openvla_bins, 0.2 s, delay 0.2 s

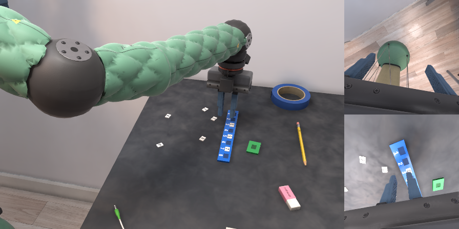R 150 -7 1002, -2 89 46, 93 18 -32, 22. L -467 -300 980, 1 81 59, 59 47 -66, 110. Camera 1390, -2 -81 -59

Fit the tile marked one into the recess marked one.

120 127 135 165 155 118 51 128 128 128 128 128 128 255
